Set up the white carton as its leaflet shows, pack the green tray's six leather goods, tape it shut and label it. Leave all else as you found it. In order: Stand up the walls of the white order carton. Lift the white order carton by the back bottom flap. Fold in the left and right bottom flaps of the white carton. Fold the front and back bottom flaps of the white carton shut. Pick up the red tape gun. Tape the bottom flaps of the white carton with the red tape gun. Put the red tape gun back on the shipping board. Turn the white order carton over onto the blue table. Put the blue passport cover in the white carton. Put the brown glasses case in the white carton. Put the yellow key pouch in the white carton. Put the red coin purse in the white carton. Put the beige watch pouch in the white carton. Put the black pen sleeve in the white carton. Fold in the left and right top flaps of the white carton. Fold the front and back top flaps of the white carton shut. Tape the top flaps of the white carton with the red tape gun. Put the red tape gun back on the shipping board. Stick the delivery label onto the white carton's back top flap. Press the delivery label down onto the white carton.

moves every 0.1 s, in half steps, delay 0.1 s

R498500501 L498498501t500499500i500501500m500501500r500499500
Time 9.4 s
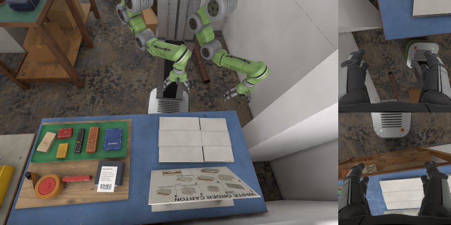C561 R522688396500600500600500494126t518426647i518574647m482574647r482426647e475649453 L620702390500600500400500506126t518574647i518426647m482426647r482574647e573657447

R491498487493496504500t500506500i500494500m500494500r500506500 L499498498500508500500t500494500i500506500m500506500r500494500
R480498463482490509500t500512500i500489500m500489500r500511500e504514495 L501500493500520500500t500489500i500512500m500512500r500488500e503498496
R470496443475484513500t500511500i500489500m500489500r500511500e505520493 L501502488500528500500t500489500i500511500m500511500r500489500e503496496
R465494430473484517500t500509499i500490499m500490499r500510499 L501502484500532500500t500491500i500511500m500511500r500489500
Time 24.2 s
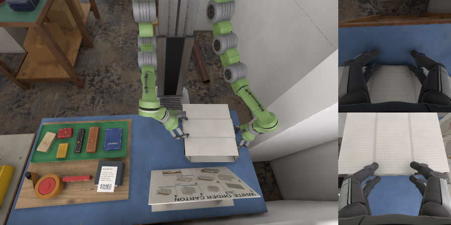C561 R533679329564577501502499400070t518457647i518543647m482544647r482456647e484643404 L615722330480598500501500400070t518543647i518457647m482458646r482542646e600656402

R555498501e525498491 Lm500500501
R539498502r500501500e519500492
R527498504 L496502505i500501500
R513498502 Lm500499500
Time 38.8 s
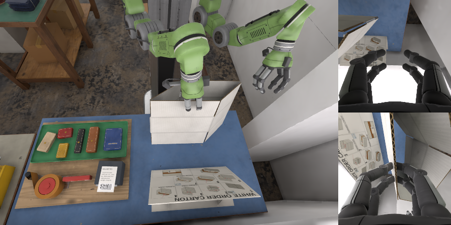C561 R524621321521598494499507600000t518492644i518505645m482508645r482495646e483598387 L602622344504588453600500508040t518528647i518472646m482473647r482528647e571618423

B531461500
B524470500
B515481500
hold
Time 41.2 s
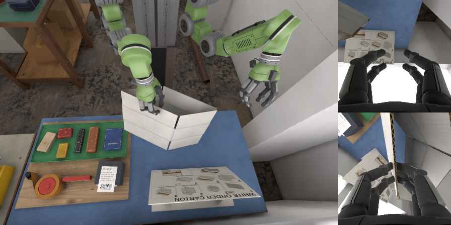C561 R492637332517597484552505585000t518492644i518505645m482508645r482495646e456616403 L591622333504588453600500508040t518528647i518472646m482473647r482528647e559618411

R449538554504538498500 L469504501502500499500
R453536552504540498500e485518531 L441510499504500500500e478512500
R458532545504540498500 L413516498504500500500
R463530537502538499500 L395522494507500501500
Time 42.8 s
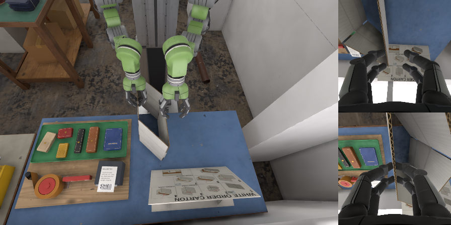C561 R472659352501598479600500508000t518492644i518505645m482508645r482495646e444630430 L509641328503596472600499509040t518528647i518472646m482473647r482528647e531619408

L462508500
Re505522488 Le491518487
L501498502
Le499510489
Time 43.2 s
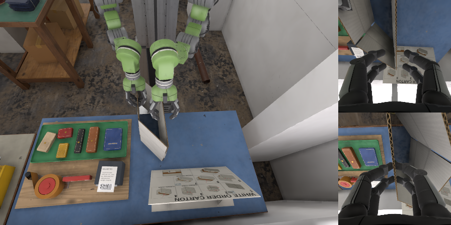C561 R472659352502598478600500508000t518492644i518505645m482508645r482495646e445633428 L504642327502596472600500509040t518528647i518472646m482473647r482528647e528620407

hold
hold
Ri500465476m500467480
hold
hold
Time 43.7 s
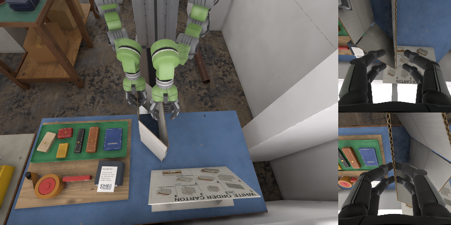C561 R472659352502598479600500508000t518492644i518505645m482508645r482495646e445633428 L504642327502596472600500508040t518528647i518472646m482473647r482528647e528620406

L503500501
hold
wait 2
L500528504509496500500t500495500i500505500m500504500r500495500
L501554506516492501500
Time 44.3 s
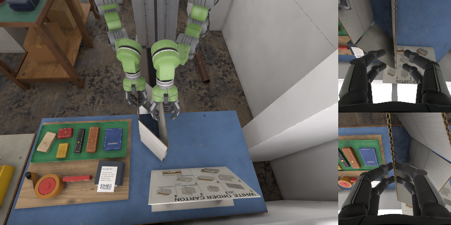C561 R472659352502598479600500508000t518492644i518505645m482508645r482495646e445633428 L504642327502596472600500509040t518527647i518472646m482473647r482528647e528621406

R501500502 L502560504512494501500t500497499i500505499m500505499r500495499
L501552502505496502500t500488496i500517494m500518494r500483494
L502546504t500500501i500501500m500501500r500500501
L502540504t500503502r500504502
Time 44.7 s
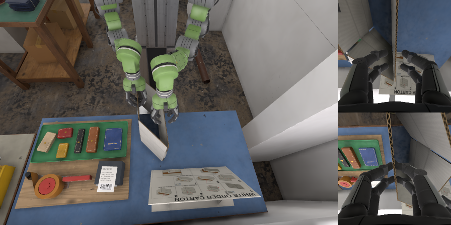C561 R472659352502598479600500508000t518492644i518505645m482508645r482495646e445633428 L504655328503598480599500513018t518517644i518484644m482485644r482516644e529625406

L502524504
L501508502t500502500
hold
Rt500526483i500466476r500542463
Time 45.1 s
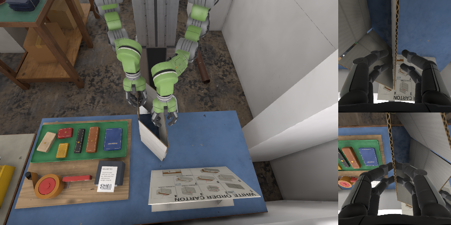C561 R472659352502598479600500508000t518492644i518505645m482508645r482495646e445633428 L505659328502598480599500513029t518523647i518478646m482478646r482523647e529627407

Lt500497500i500502501m500502501r500497500
Lt500495500i500504500m500504500r500495500
Lt500495500i500505500m500505500r500495500
Lt500495500i500505500m500505500r500494500
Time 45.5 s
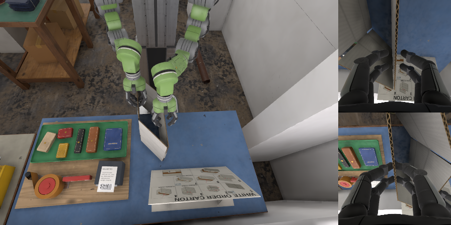C561 R472659352502598479600500508000t518492644i518505645m482508645r482495646e445633428 L505659328503598480599500513022t518519647i518481647m482481647r482519647e529627407

Lt500495500i500505500m500505500r500495500
Lt500495500i500505500m500505500r500494500
Lt500495500i500505500m500505500r500494500
Lt500495500i500505500m500505500r500494500
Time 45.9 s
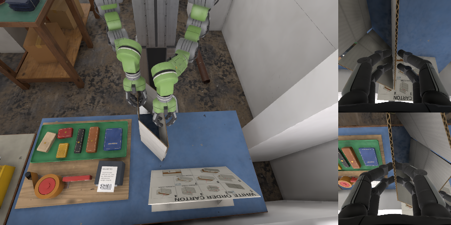C561 R472659352502598479600500508000t518492644i518505645m482508645r482495646e445633428 L505659328503598480599500513010t518512647i518487647m482487647r482512647e529627407

Lt500495500i500505500m500505500r500494500
Rm500468481 Lt500495500i500505500m500505500r500494500
Lt500495500i500505500m500505500r500499499
Lt500499499i500502499m500502499r500497498
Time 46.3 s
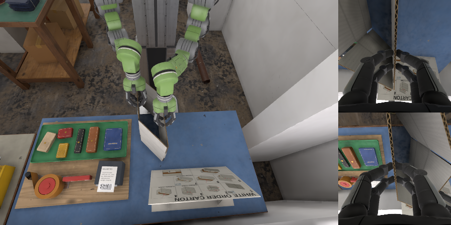C561 R472659352502598479600500508000t518492644i518505645m482508645r482495646e445633428 L505659328503598480599500513001t518507647i518491648m482491647r482509647e529627407

Lt500491495i500515493m500514493r500484492
Lt500482489i500526484m500526485r500471484
Lt500476486i500534478m500533479r500465477
Lm500532479
Lt500478487
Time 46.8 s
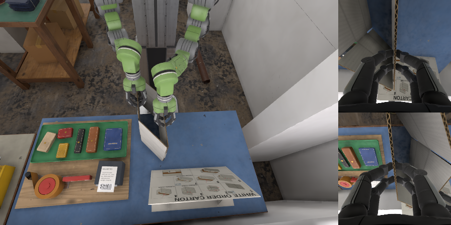C561 R472659352502598479600500508000t518492644i518505645m482508645r482495646e445633428 L505659328503598480599500513000t518506646i518493646m482493646r482506646e529627407

Lr500467478
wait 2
R492502489500494500500 L509496513
R483506477500490500500 L519494524
R481502469 L522494529500502500500
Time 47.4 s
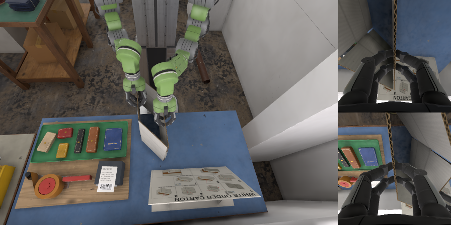C561 R471659350503598479599500511000t519492644i518505645m482508645r482495646e445634427 L506659329503598480599500513000t518505645i518492646m482493646r482506646e530627409

R482498466 L519494528
R484496461 L517494527
R488498459501502502500 L514498527499502498500
R491498457 L511498526499504498500
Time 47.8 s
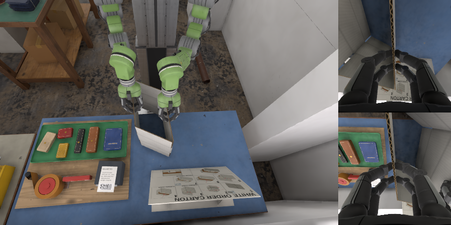C561 R468659342503598479599500512000t519492644i518505645m482508645r482495646e447633420 L510658335502598480599500513000t519505645i518492646m482493646r482507646e533628414

R492498455m500469482 L509498527
R495498455498502501500 L505498527500504500500
R499498455 L502498526
R502498456 L498498526500504500500
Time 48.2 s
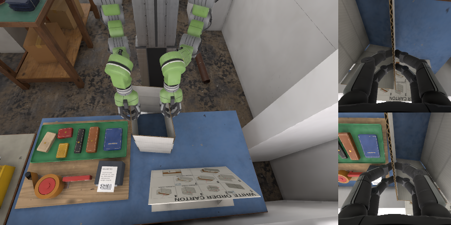C561 R466660332502598479600500510000t519492644i518505645m482508645r482495646e449632411 L511658340502598480599500511000t519505645i518492646m482494646r482507646e534629419

R505496454500502500500i500466477r500543462 L496498527502504499500
R509498457 L493500526502504499500
R512498458 L491498525500504500500
R514498461 L487500527
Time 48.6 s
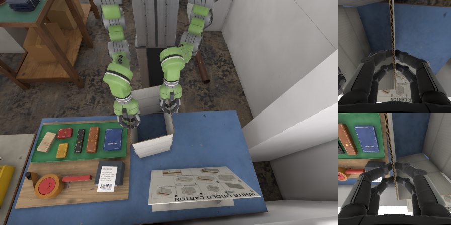C561 R468660322502598480600499509000t519492644i518505645m482508645r482495646e451630402 L510658345502598480600500510000t519505645i518492646m482494646r482507646e535628423

R516498462498500501500 L484498529
R521498466 L482498530499504498500
R523496470 L479498529
R522496477 L477498526
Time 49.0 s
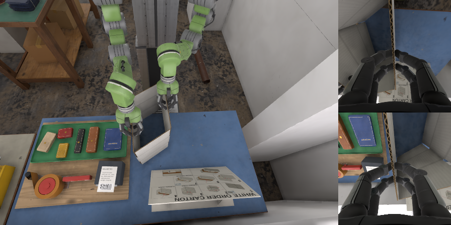C561 R471660315502598479600500508000t519492644i518505645m482508645r482495646e453629396 L507658349502598480600500509000t519505645i518492646m482494646r482507646e536628426

R518498484 L480498522
R514500488 L484500517
R511498492 L489500513
R507498496 L493498508t500480488i500534477
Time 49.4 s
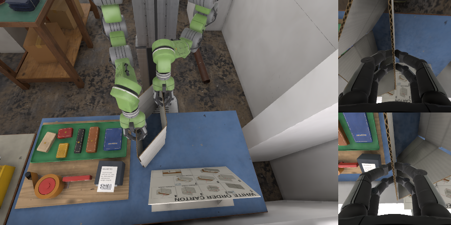C561 R476660310502598479600500508000t519492644i518505645m482508645r482495646e455627392 L502658353502598480600500509000t519504645i518491646m482494646r482507646e535628428

R502496499t500527482m501469483r500542461 L498498505
R494498505 L504500500
R485498510500502500500 L512500493
R480498517 L519498485
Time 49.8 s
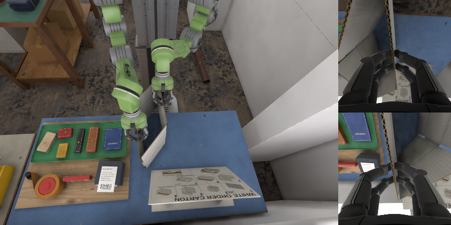C561 R476660310502598479600500509000t519492644i518505645m482508645r482495646e454628392 L503658353502598480600500509000t519504645i518491646m482494646r482507646e536628428

R475498525 L525498478
R475498529 L526498473
R477498533 L524498469
R479498534 L521498466
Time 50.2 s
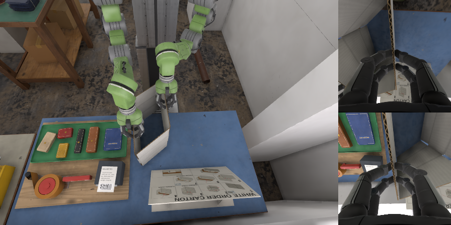C561 R471659315502598479600499508000t519492644i518505645m482508645r482495646e452629398 L507658348502598480600500508000t519504645i518491646m482494646r482507646e535628424

R482500534 L516498467
R488500529 L514500470
R492502524 L508502477
R494504519 L505502484
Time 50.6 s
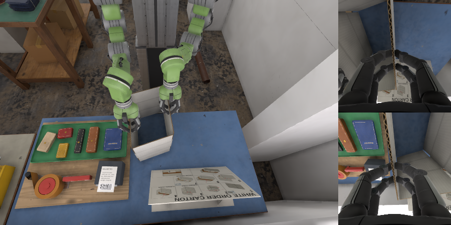C561 R468659320502598479600499508000t519492644i518505645m482508645r482495646e450630402 L510658342502598480600500508000t519504645i518491646m482494646r482507646e535628420

R496504514 L503502489
R500502509
R500500504 Lt500481489i500535477
hold
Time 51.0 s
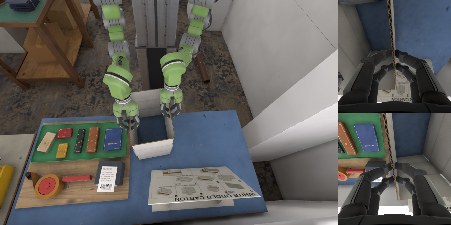C561 R467660323502598479600499508000t519492644i518505645m482508645r482495646e450631405 L511659339502598480600500508000t519504645i518491646m482494646r482507646e534628418

hold
R493498508501506502500 L499498494500508500500
R489498513501514502500 L497498486500514500500
R490500512 L499498489500512500500
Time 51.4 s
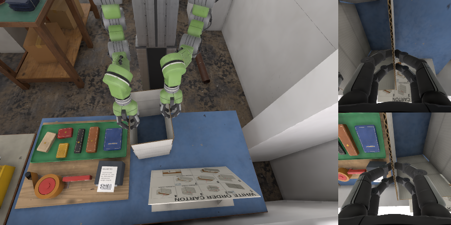C561 R466660324501598479600500503000t519492644i518505645m482508645r482495646e449631406 L511659337501598480600500503000t519504645i518491646m482494646r482507646e534628416

R495500507 L503498496
R484500504 L514500502
R472500503 L529500503
R463504503i501466478m501469484 L536504504
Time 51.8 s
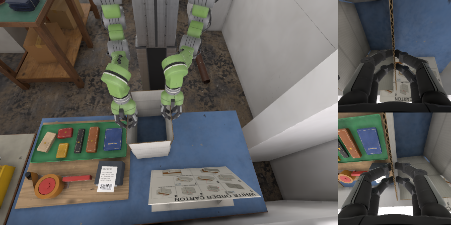C561 R463661325501598479600499501000t519494644i518506645m482508645r482495646e448631407 L513659336500598480600500501000t519504645i518491646m482494646r482507646e535629416

R462506502501500502500 L538506503
R471504501 L529504503
R485502501 L515500503m500530480r500464476
R503500501t499523483i501462476m501470484 L496494502
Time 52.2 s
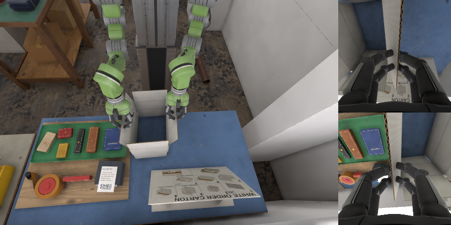C561 R459661325502598479600498500000t519495644i518509646m482508645r482495646e447632407 L517660336498598480600502501000t519505646i518491646m482494646r482508647e536629417

R519496501 L483492502
R522496502 L480492504
R517496502 L484494504
R510498502i501462475m501470484r501543460 L490496503
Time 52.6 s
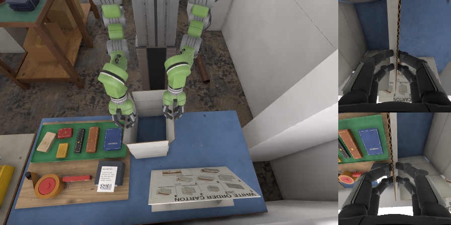C561 R462660325501598479600499500000t518495644i518507645m482508645r482495646e448631407 L513659336500598480600500501000t519505646i518492646m482494645r482507647e535629417

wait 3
Rt500513493i500479490m500484493r500526483 Lt500489495i500519491m500516492r500480490
Rt500499500i500499500m500499500r500501500 L501498502t500499500i500501500m500501500r500499500
Ri500501500m500501500r500499500 Lt500501500i500499500m500499500r500501500
Rt500499500i500501500m500501500r500499500 Lt500502499i500499499m500499499r500501499
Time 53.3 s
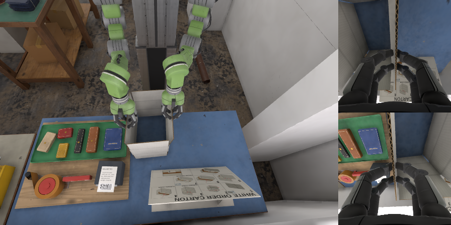C561 R463660325500598479600500501000t518492644i518508646m482509646r482493647e449631407 L513659336500598480600500501000t519506647i518490647m482493646r482509648e534628416

Rt500499500i500501500m500501500r500499499 Lt500502499i500499499m500499499r500501499
Rt500498499i500502499m500502499r500498499 Lt500502499i500499499m500498499r500502499
Rt500489501i500510500m500509500r500487500 Lt500509500i500492500m500491500r500509499
Rt500483501i500517500m500518500r500482500 Lt500509501i500489500m500491501r500508500
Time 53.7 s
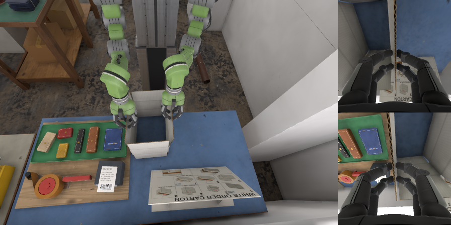C561 R463660325500598479600500501005t518490644i518510645m482511645r482491646e449631406 L513659336500598480600500501006t519509646i518488646m482490645r482511647e534628416

Rt500480502i500520501m500519501r500479500 Li500492501
Rt500481501i500519501m500519501r500480500 Li500498501
Rt500481501i500518501m500517501r500481501 Li500502500
Rt500482500i500518500m500518500r500482500 Li500503500
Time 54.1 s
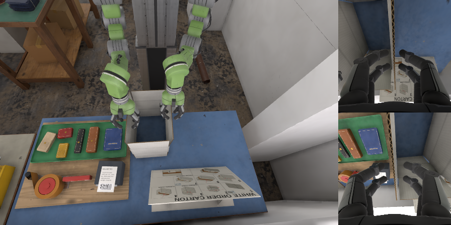C561 R463660325500598479600500501052t518465646i518533646m482533647r482467646e449631406 L513659336500598480600500501022t519517647i518480647m482482646r482518647e534628416

Rt500482500i500519500m500518500r500482500
Rt500482500i500519500m500518500r500482500 Li500501500
Rt500484500i500518500m500518500r500482500
Rt500485501i500518500m500518500r500482500
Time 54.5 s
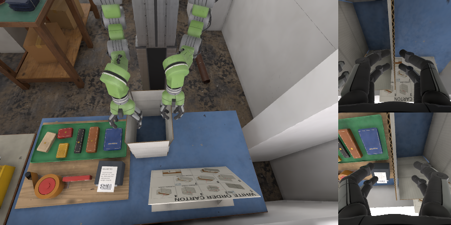C561 R463660325500598479600500501099t518441647i518556647m482556647r482444647e449631406 L513659336500598480600500501020t519517647i518482647m482482646r482518647e534628416

Rt500489500i500515499m500516499r500484499
Rt500493500
Rt500495499r500496500
Rt500498499i500501500
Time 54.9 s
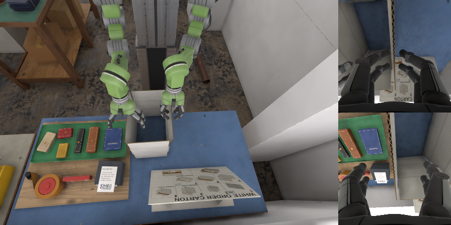C561 R463660325500598479600500501126t518427647i518573646m482574646r482426646e449631406 L513659336500598480600500501020t519517647i518482647m482482646r482518647e534628416

hold
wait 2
Rt500500501
R499494503 L499494503
R499484503 L501484502
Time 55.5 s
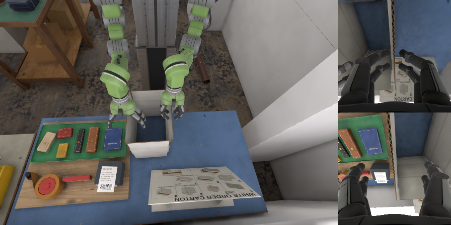C561 R463660325500598479600500501126t518426647i518574646m482575646r482426647e449631406 L513659336500598480600500501020t519517647i518482647m482482646r482518647e534628416

R504472503 L496472502
R513460502 L489460501
R514456502 L488456502e491484482
R508458503e503486492 L492460502e492488484
